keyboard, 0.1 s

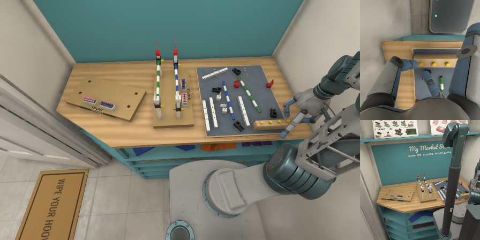R 486 587 353, 0 100 0, -75 0 67, 22, tips 0 -20 157, 124 0 138, 0 21 157, -124 0 138. Base. Camera 673, 0 87 50, 100 0 0

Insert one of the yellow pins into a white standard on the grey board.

> f2
